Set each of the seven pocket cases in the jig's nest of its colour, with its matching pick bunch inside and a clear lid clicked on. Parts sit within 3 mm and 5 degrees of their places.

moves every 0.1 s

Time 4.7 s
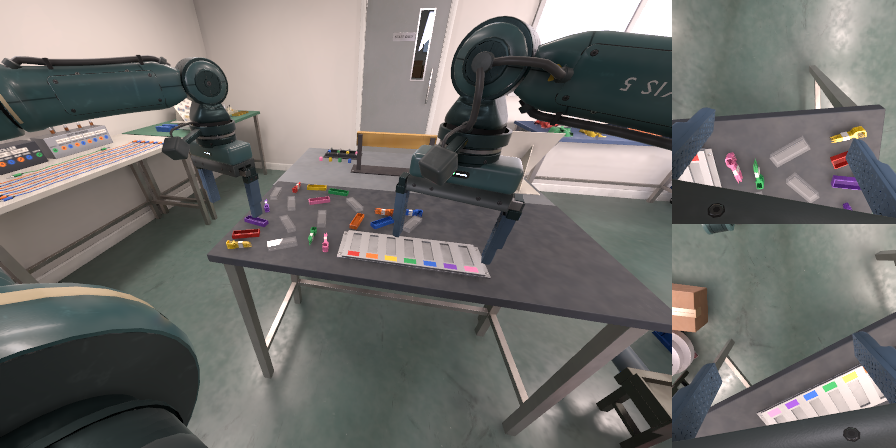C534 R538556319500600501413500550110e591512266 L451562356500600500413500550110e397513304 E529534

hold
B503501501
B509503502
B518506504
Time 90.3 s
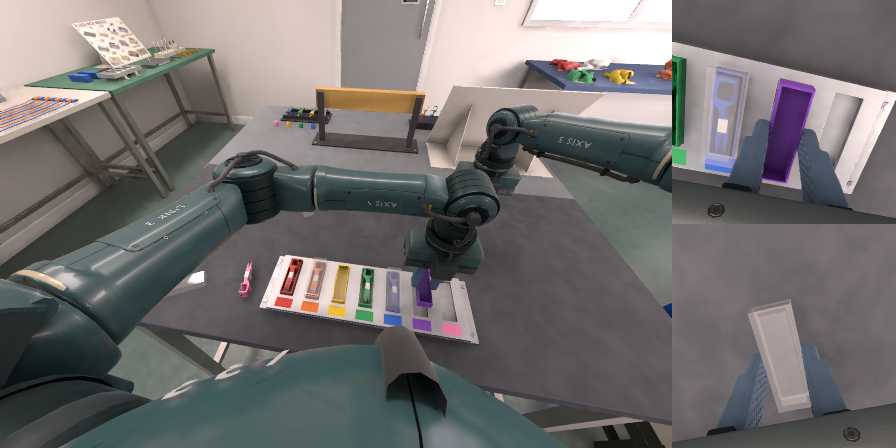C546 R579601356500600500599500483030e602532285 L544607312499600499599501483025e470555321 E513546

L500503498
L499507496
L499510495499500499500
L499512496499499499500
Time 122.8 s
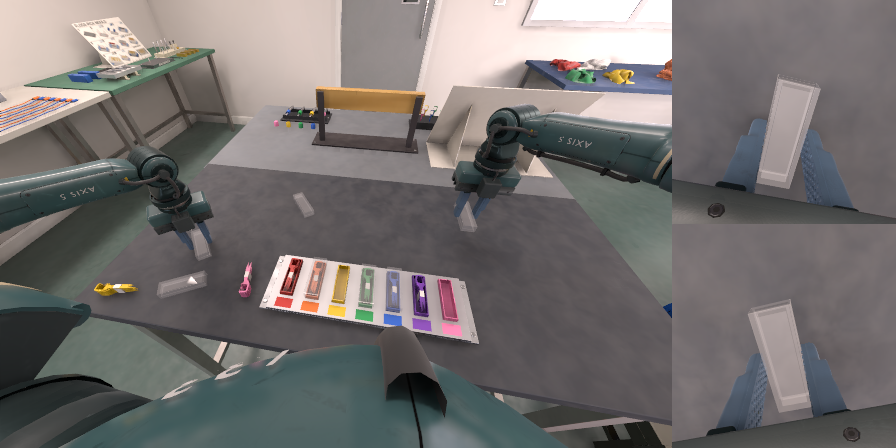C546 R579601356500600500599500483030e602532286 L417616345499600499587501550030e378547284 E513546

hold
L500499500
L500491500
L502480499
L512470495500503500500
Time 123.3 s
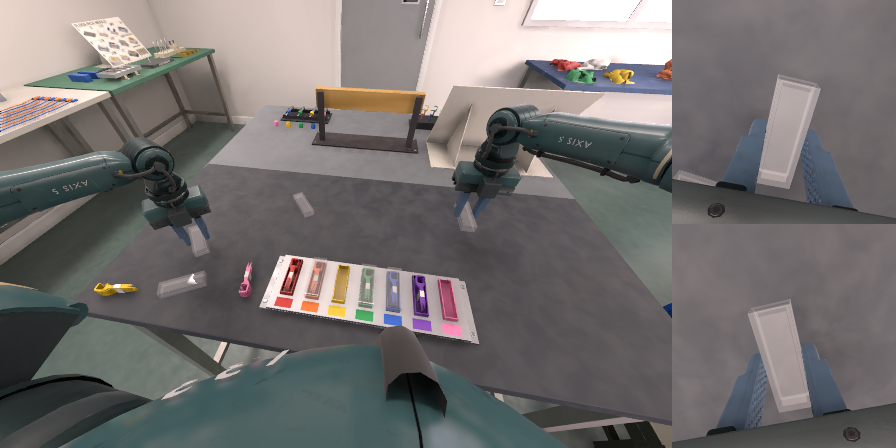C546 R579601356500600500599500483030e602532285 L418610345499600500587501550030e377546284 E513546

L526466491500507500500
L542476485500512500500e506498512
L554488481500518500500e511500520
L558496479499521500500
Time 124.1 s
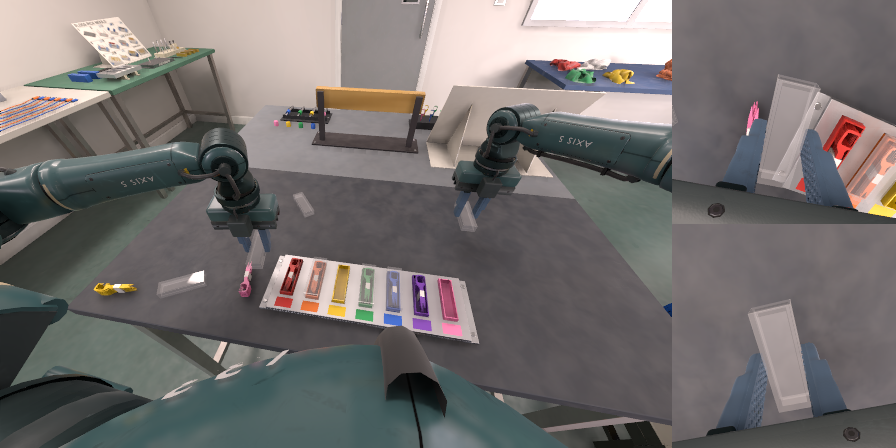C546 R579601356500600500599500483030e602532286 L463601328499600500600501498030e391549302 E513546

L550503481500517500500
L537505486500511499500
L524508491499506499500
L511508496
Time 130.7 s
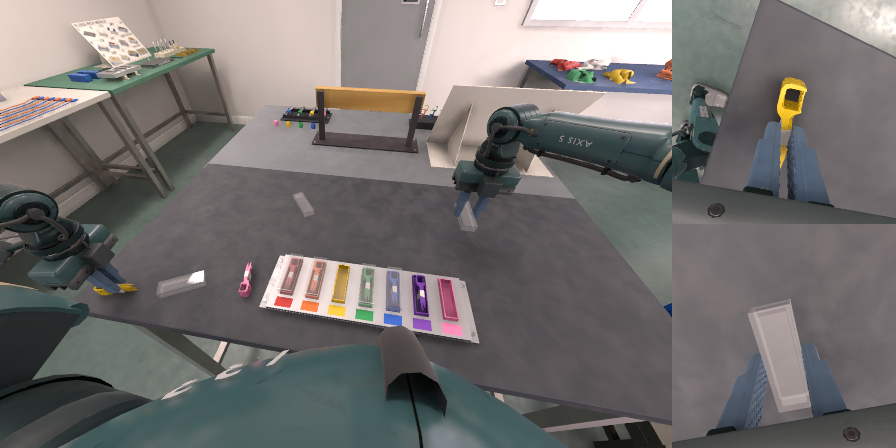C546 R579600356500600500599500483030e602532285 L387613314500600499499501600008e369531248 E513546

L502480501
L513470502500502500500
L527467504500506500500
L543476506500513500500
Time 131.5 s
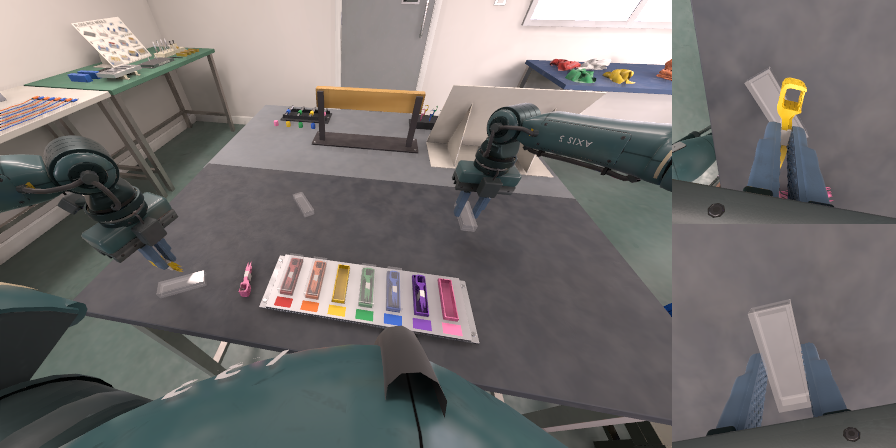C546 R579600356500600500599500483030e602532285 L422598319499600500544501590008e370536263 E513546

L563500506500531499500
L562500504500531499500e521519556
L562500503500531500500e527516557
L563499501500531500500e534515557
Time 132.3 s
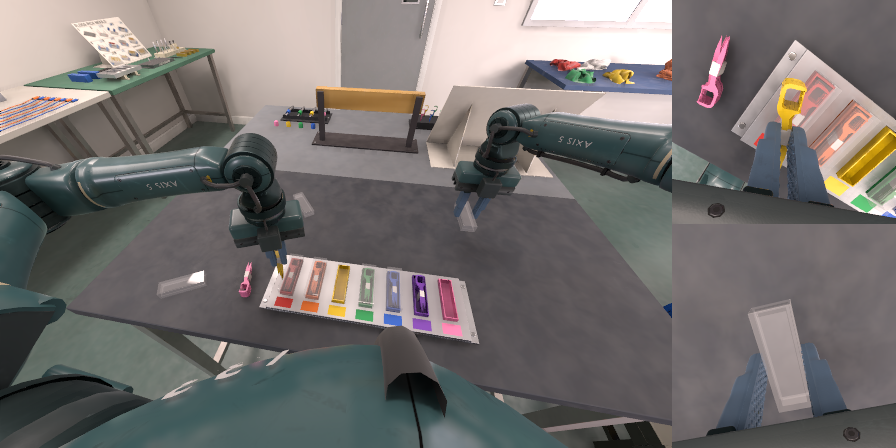C546 R579601356501600500599500483030e602532285 L473599320499600499597501524008e399551310 E513546

L562500495500529499500
L559502494500524499500
L553504495501518499500
L538508497501511499500
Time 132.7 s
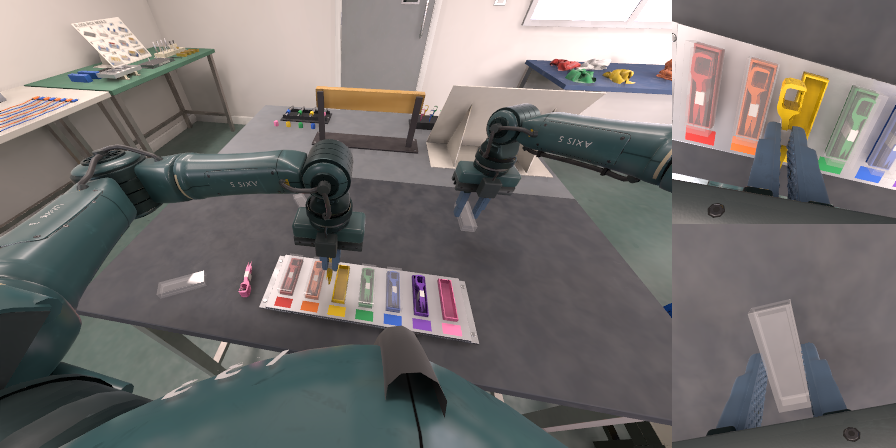C546 R579601356500600500599500483030e602532285 L500600317499600499599500485008e424554322 E513546

L522511498500505499500
L509510499
L503506500
hold
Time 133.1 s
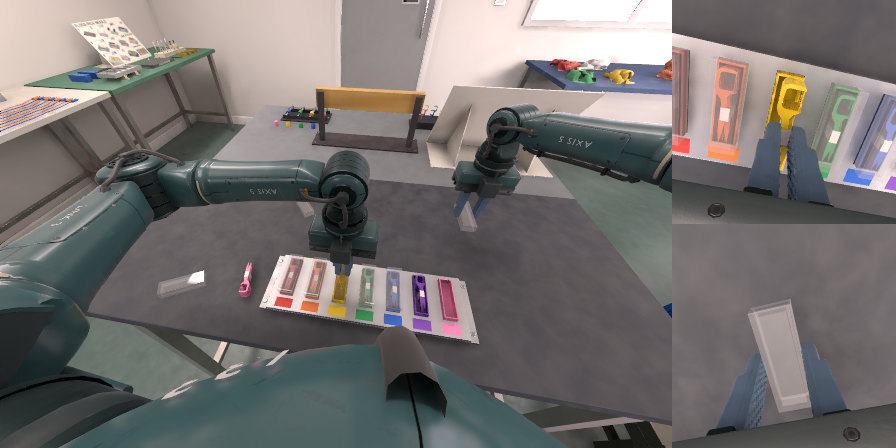C546 R579601356500600500599500483030e602532285 L504604317500600499599500483008e430556323 E513546

hold
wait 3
L499503498
L499506497501500500500
L499509496
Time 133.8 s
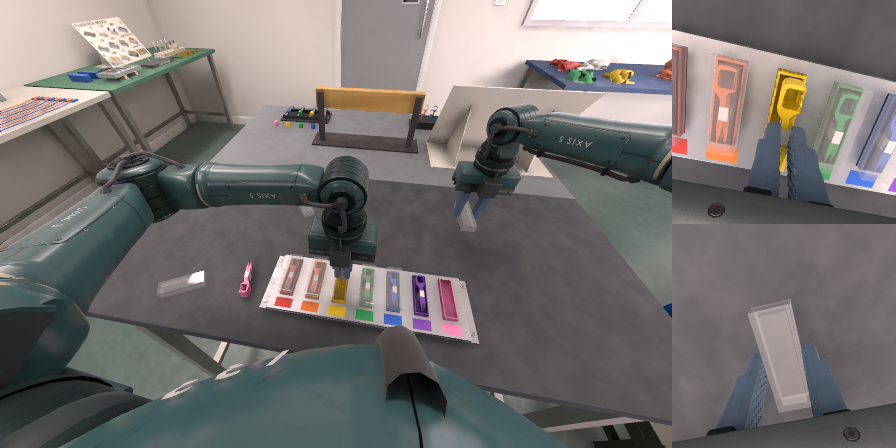C546 R579601356500600500599500483030e602532285 L504605316500600499599500483008e430557323 E513546

L499510496501500500500
L499510498
L499511500
L500510500
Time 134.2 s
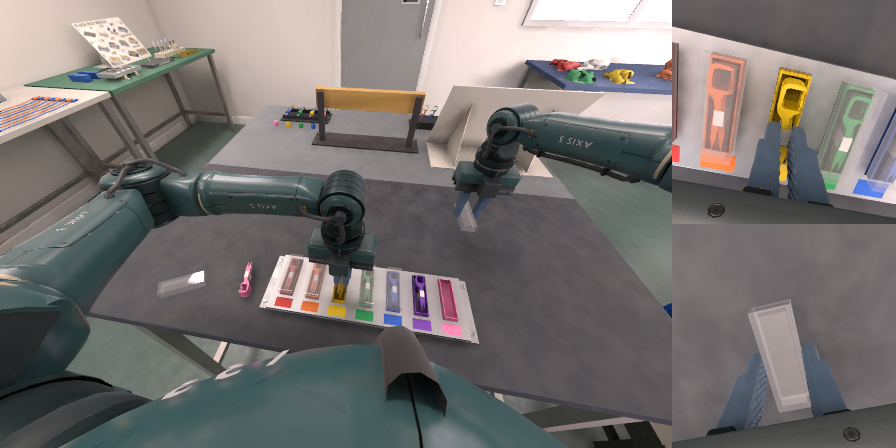C546 R579601356500600500599500483030e602532285 L503610315500600500599500483008e429559322 E513546

L500508500
L500505500
L500503500500500500510
hold
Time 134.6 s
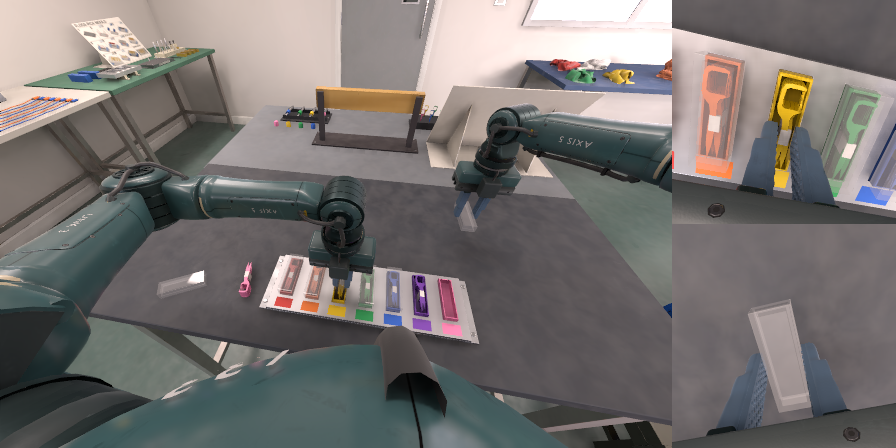C546 R579601356500600500599500483030e602532286 L503612315500600500599500483013e429560322 E513546

hold
hold
L500498500
L500491500
L497484500500500500526
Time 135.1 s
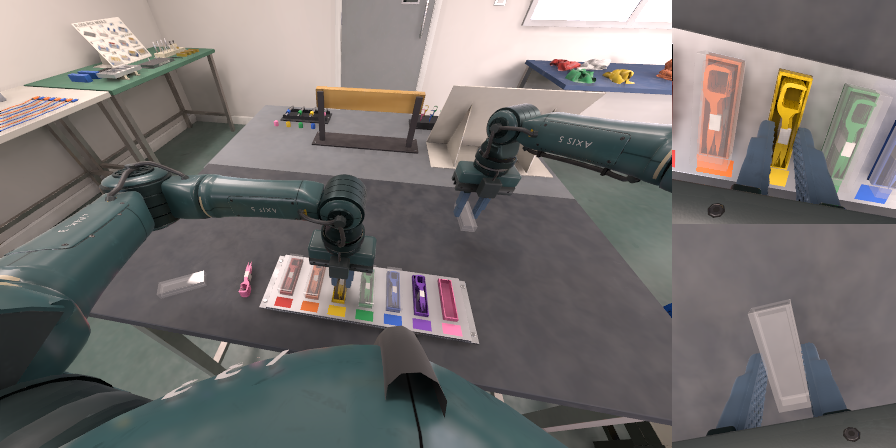C546 R579601356500600500599500483030e602532285 L503610315500600500599500483018e429559322 E513546

L485480501500501500500
L470481503500504500500
L456488505500511501500e456485488
L448495507500518501500
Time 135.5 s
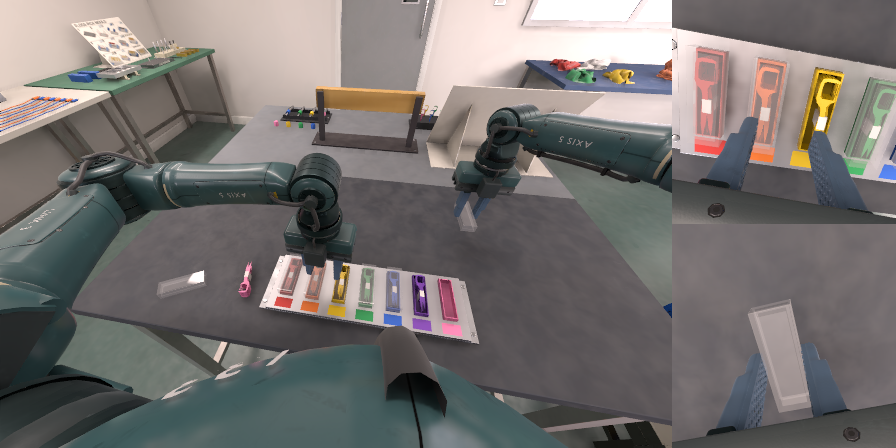C546 R579601356500600500599500483030e602532285 L492603316500600501597500475044e417554319 E513546

L444498507499522500500
L443500506499524500500
L443500505500524501500
L443500504500524501500
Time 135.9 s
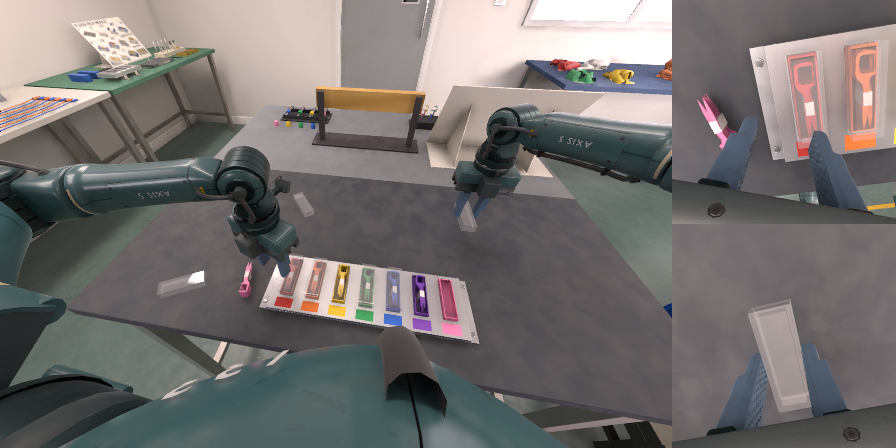C546 R579601356500600500599500483030e602532285 L467603319500600500583500444044e394550305 E513546

L443500504500525501500
L443500503500525500500
L443500500500525500500
L444501497500524501500
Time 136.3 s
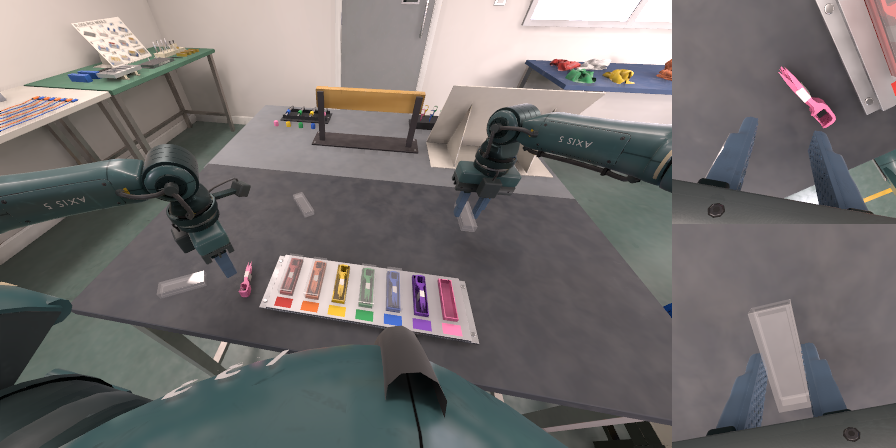C546 R579601356500600500599500483030e602532285 L442602320500600500557500418044e377544283 E513546

L448502496500521501500
L454505495500518501500
L468508496500511501500
L481510497499505501500
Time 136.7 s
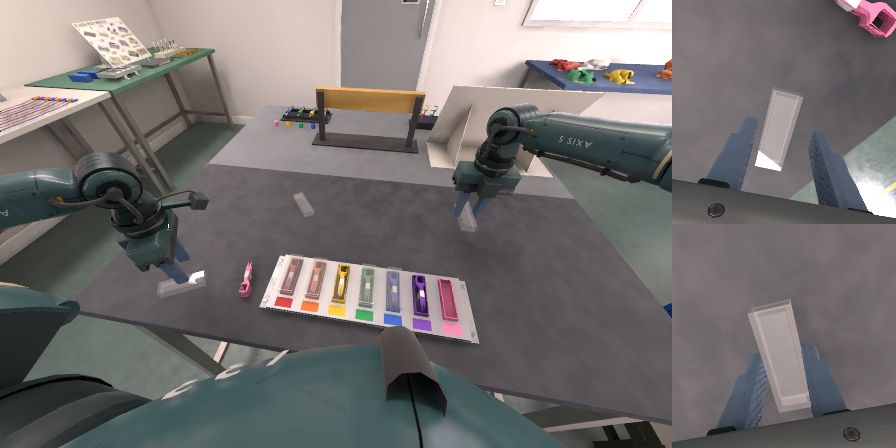C546 R579601356500600500599500483030e602532286 L423604318500600500535500406044e371538266 E513546

L492507499
L497503500500500500500
hold
hold
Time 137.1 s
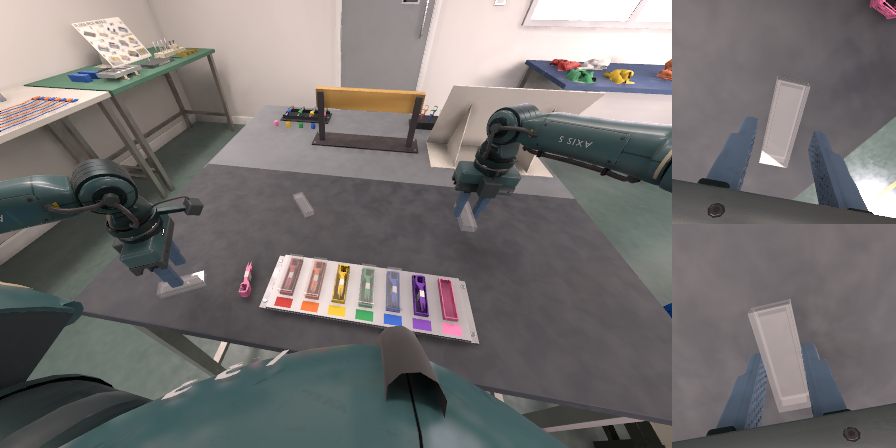C546 R579601356500600500599500483030e602532285 L421606318500600499533500406044e370538265 E513546

L498506499500500500497
L496512498
L496517498
L497519499
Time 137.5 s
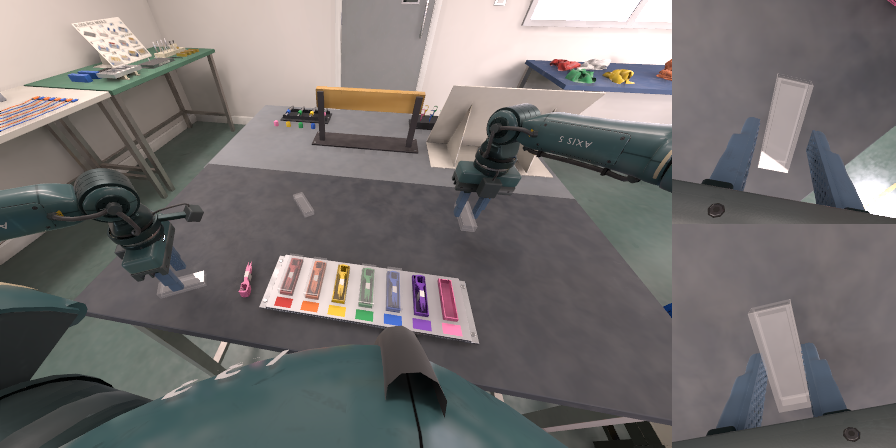C546 R579601356500600500599500483030e602532286 L420611317500600499533500406041e370538265 E513546

L498516499
L499511499501500500480
L500505500
hold
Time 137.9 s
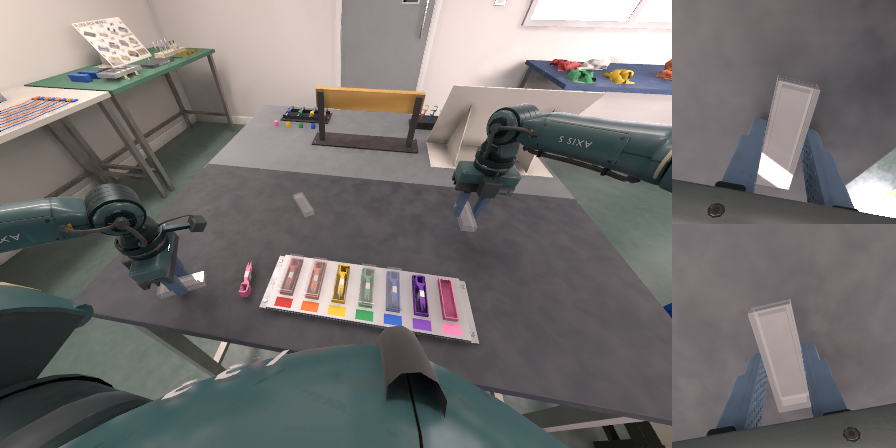C546 R579601356500600500599500483030e602532286 L419616317500600500533500406030e370538265 E513546

hold
L500499500
L500492500
L501483501
L507473501500503500500
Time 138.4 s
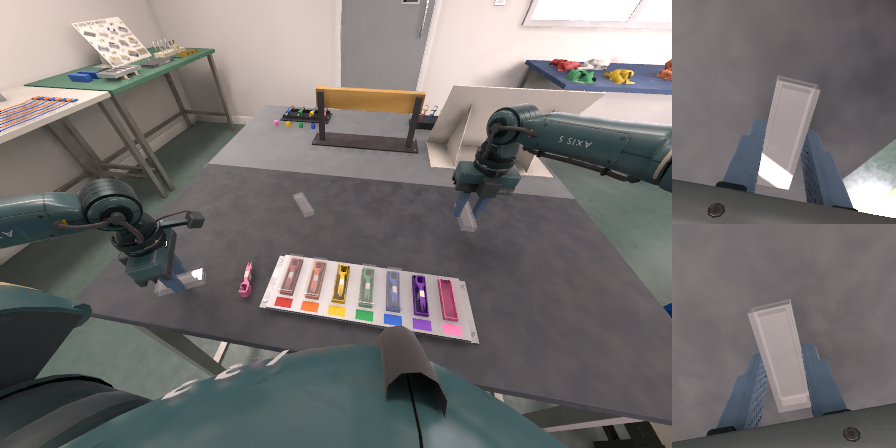C546 R579601356500600500599500483030e602532285 L419614317500600500533500406030e370538264 E513546

L516468502499507500500
L531473505499517500500
L544484508500528500500
L551493507500536500500e517514549
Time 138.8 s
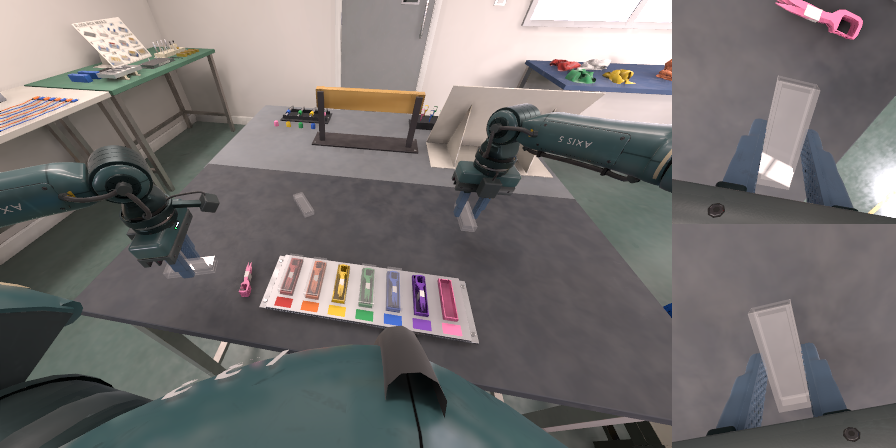C546 R579601356500600500599500483030e602532286 L432601319500600500509500400030e373541274 E513546

L553498505500540500500e523511551
L553500502500541500500e528511550
L553501499500541500500
L553500497500541500500
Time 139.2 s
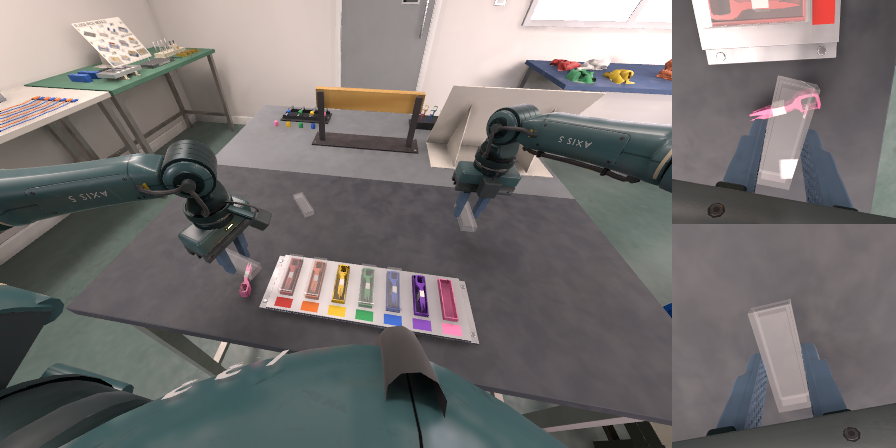C546 R579601356500600500599500483030e602532285 L455601320499600500450499414030e385546295 E513546

L552500495500541500500
L552500493500542500500
L552500492500542499500
L552500492500541499500
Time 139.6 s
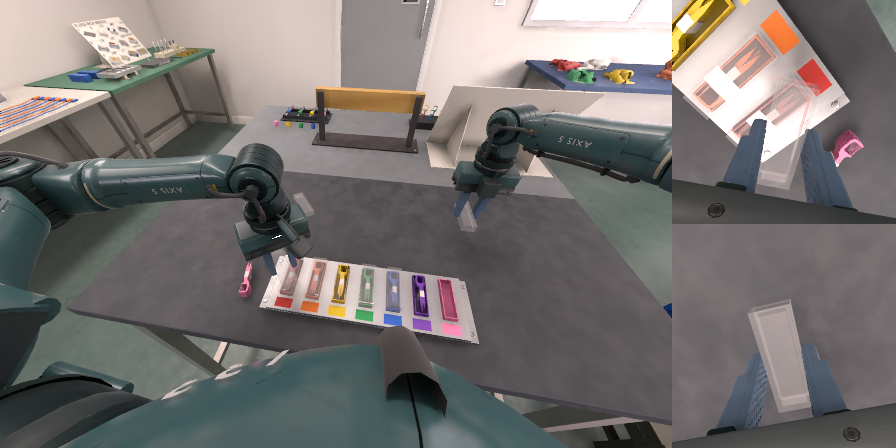C546 R579601356500600500599500483030e602532285 L477601317499600500408499460030e403550312 E513546

L552500491500540500500
L548501491500534500500e548501522
L541503493500526500500e541499516
L529506495500516499500
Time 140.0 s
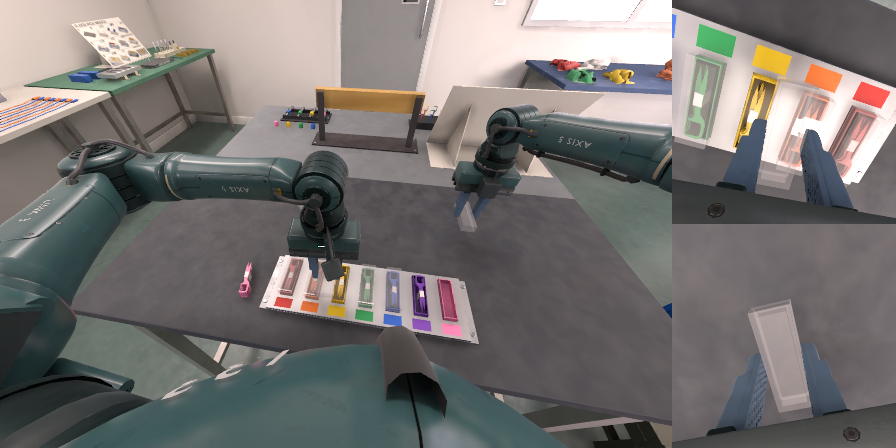C546 R579601356500600500599500483030e602532285 L496602314499600500400499506030e424551322 E513546

L518508497500507499500
L509507499500502500500
L503505499
hold
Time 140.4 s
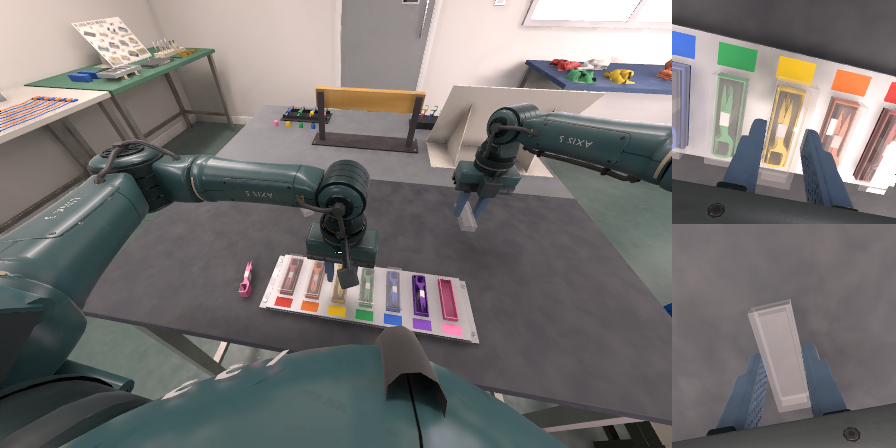C546 R579601356500600500599500483030e602532285 L503604313499600499401499517030e430552323 E513546

L499501500
hold
hold
hold
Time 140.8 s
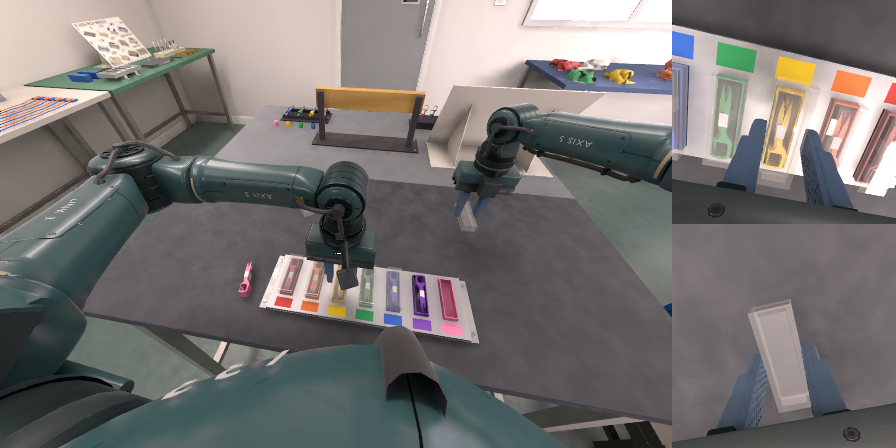C546 R579601356500600500599500483030e602532285 L503605313499600500401499517030e429553323 E513546

L500502504
L501504507
L501506508
L501507507499499499500
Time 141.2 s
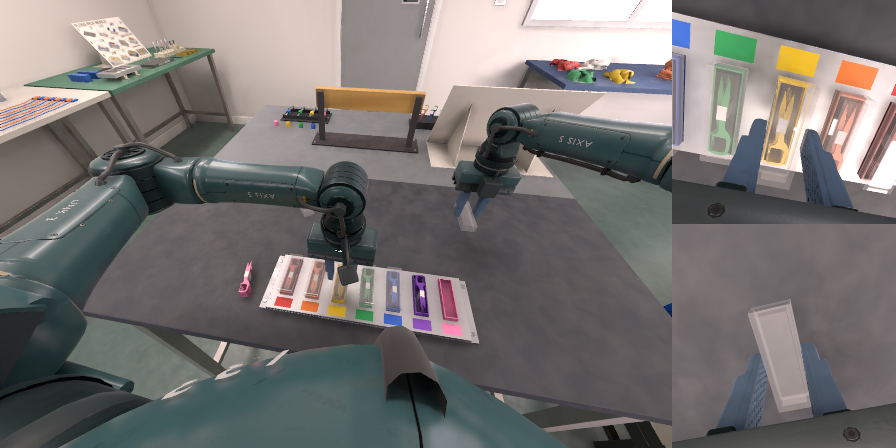C546 R579601356500600500599500483030e602532285 L503606315499600499401499517030e429553323 E513546

L500508505
L500510502500500500500
L500510500
L501508499
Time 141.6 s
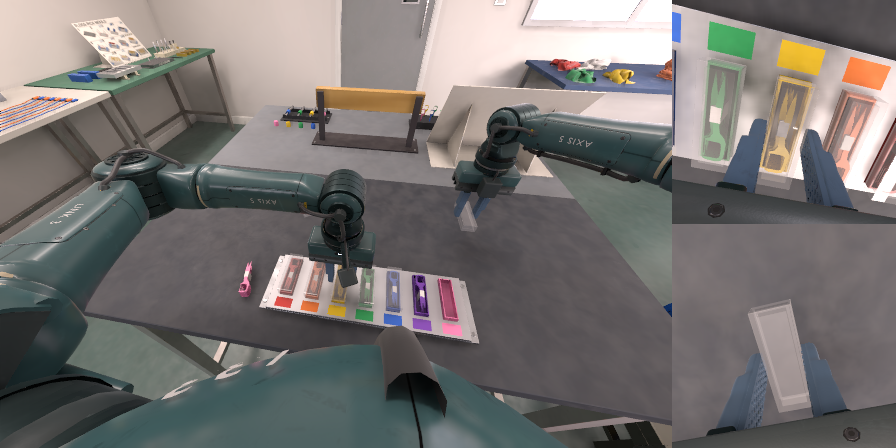C546 R579601356500600500599500483030e602532285 L503610317500600499401500516030e429555323 E513546

L500508500
L500508500
L499509500
L499512500
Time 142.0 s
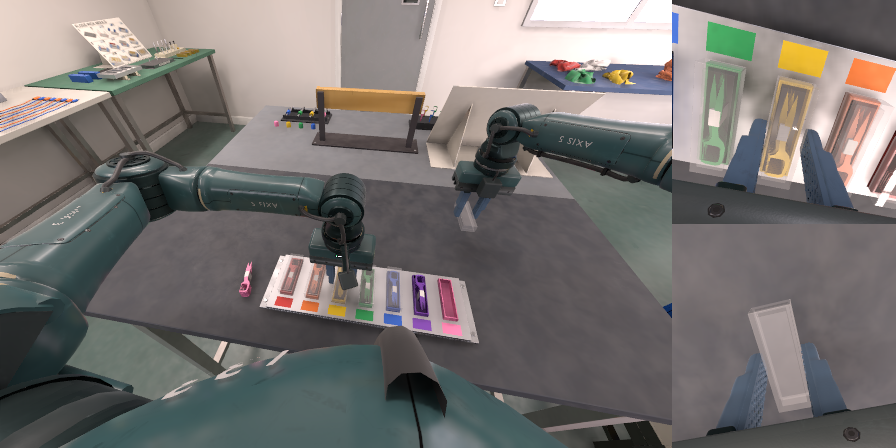C546 R579601356500600500599500483030e602532286 L504612317500600499401500516030e429556323 E513546

L499511500
L499509500
L499506500
L499502500500500501510
L499501500500500500508
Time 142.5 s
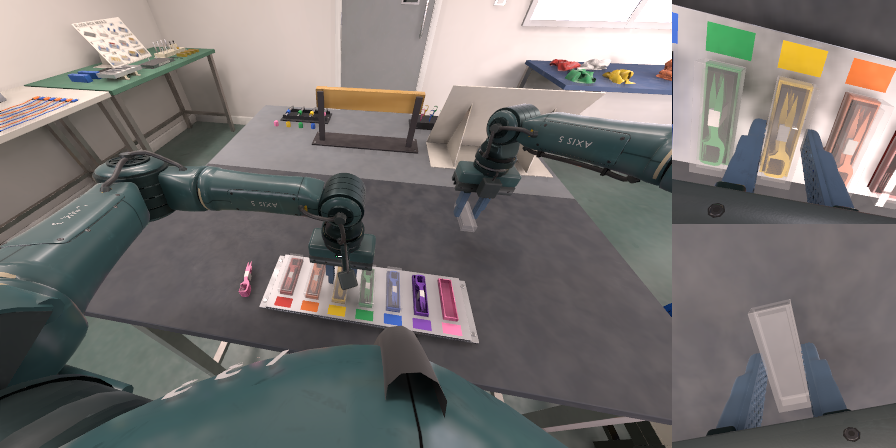C546 R579601356500600500599500483030e602532286 L503612317500600499401500516030e429556323 E513546

hold
L500499500500500500500
L500498500
L500490500
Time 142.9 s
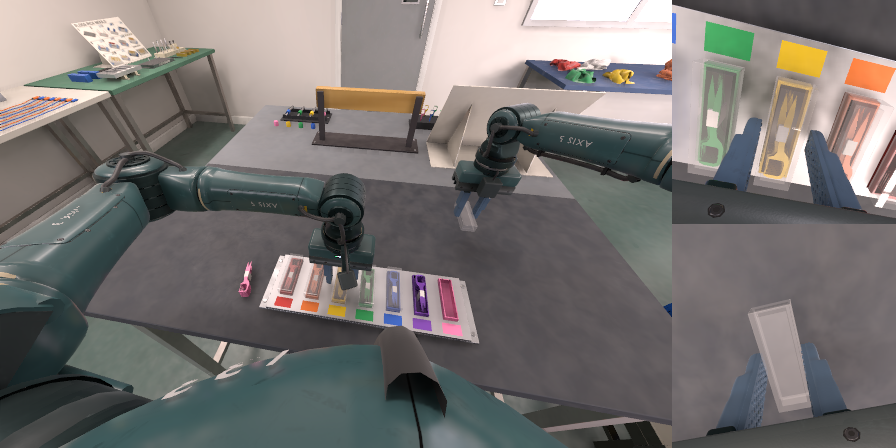C546 R579600356500600500599500483030e602532285 L503612316500600499401500516038e429556323 E513546

L497482500500500500506
L482479501500498500500
L465481502500497500500
L450488502500495500500
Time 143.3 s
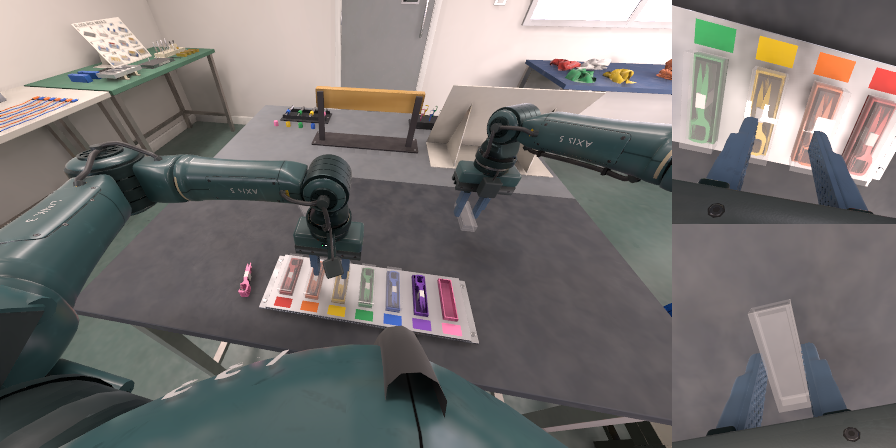C546 R579601356500600500599500483030e602532285 L495604317500600499401500514044e421552321 E513546

L443495502500494500500
L440500503500493500500
L440501503500492500500
L443502502500493501500
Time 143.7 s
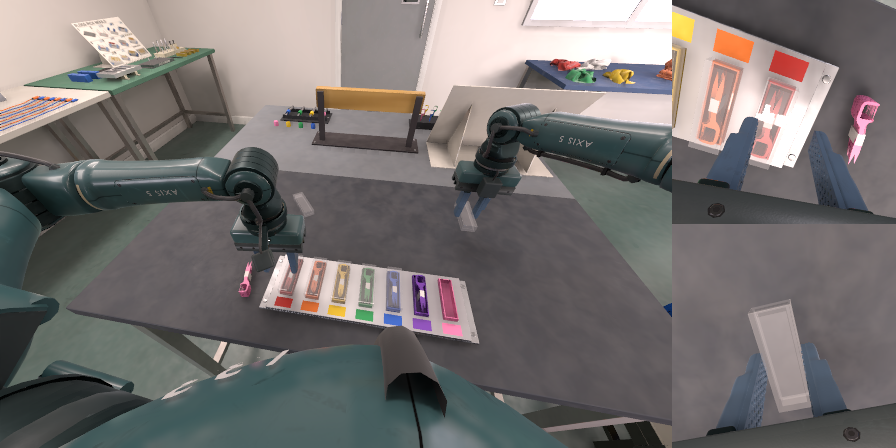C546 R579601356500600500599500483030e602532285 L473603318500600500400501505044e396549307 E513546

L449503502499494501500
L463506502500495501500
L477509501
L489508501
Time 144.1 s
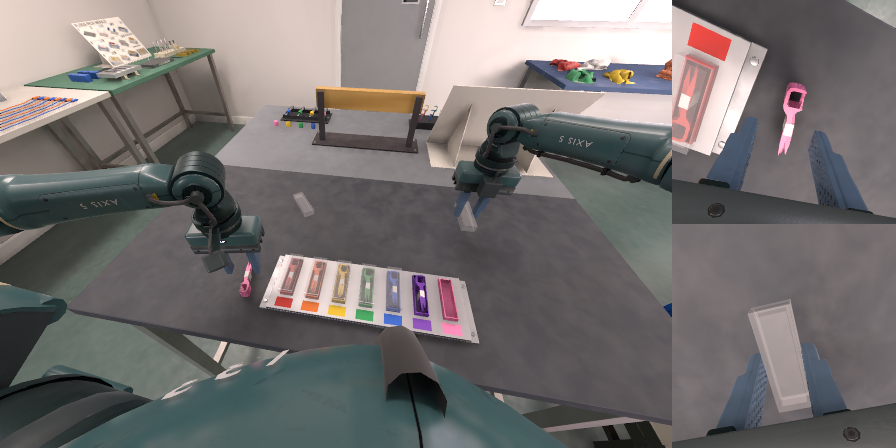C546 R579601356500600500599500483030e602532285 L453605319500600500400500496044e383547294 E513546

L496505501
L500503500
hold
hold
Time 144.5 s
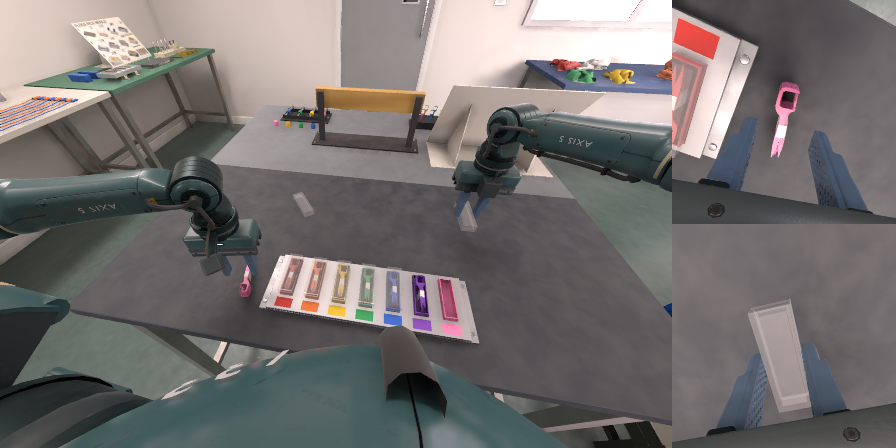C546 R579601356500600500599500483030e602532285 L452606319500600500400499497044e383547293 E513546

hold
L500504503500500499479
L500509506
L499513506
L500515504
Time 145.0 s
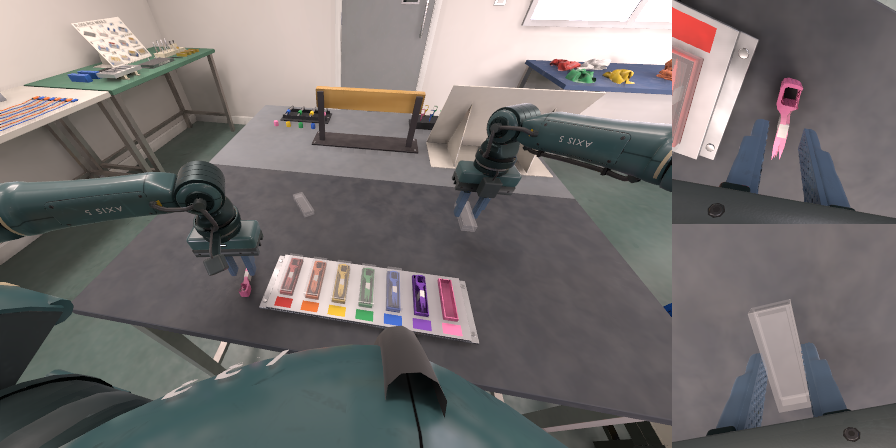C546 R579601356500600500599500483030e602532285 L452610321500600500400500497023e383548293 E513546

L500513502
L500508500499500500477
L500504500
L500501500500500500500
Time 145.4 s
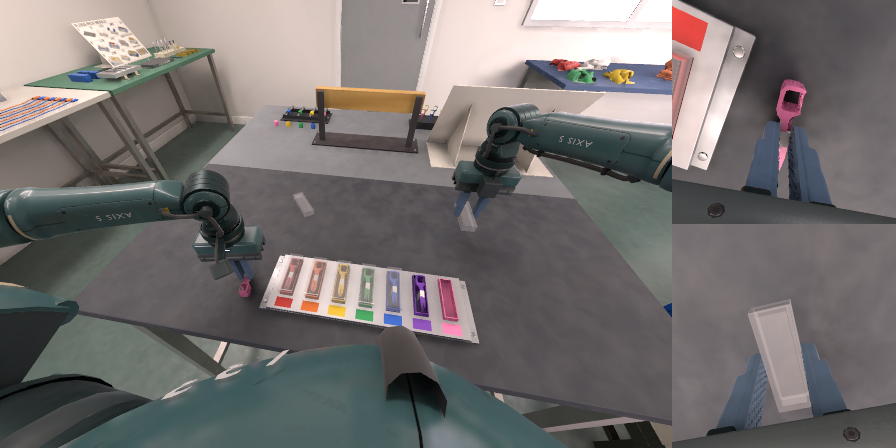C546 R579601356500600500599500483030e602532285 L452614321500600499400500497008e384549294 E513546

hold
L500499500
L500492500
L501482500
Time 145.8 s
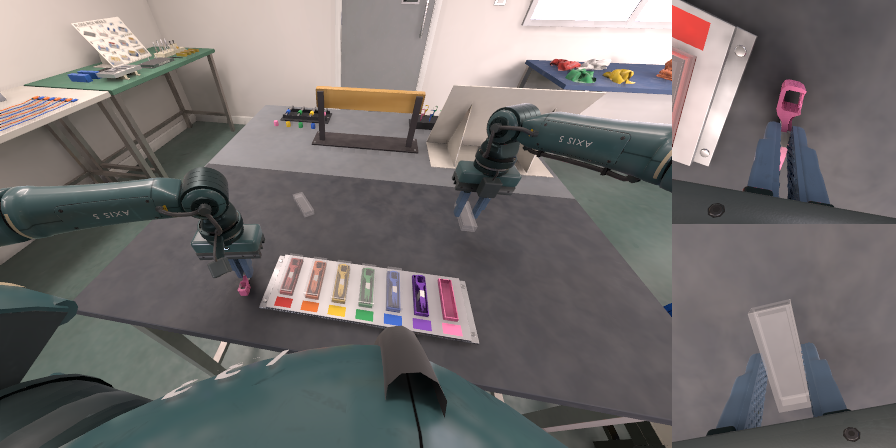C546 R579601356500600500599500483030e602532285 L452611321500600499400500496008e383549293 E513546

L507474499500497500500
L515470499500494500500e509491513
L528475497500487500500
L539484495500478500500
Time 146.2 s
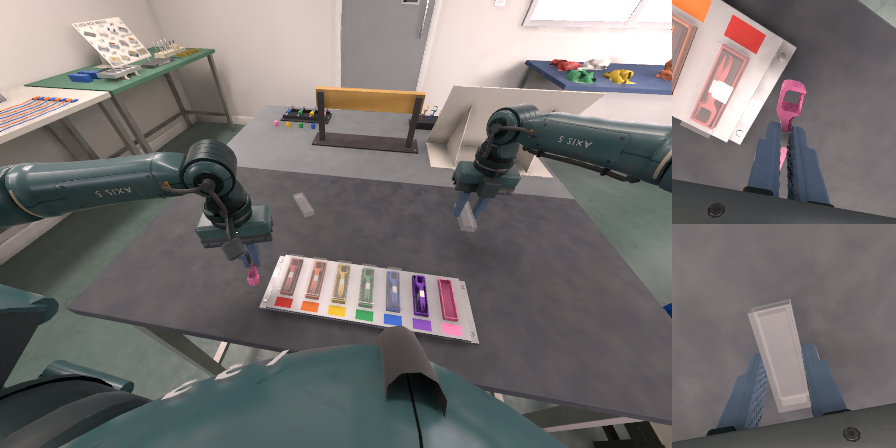C546 R579601356500600500599500483030e602532286 L459601320501600499401501486008e387546299 E513546

L545492494499469500500
L547497495499462500500
L547499494500458500500
L547500494500457500500
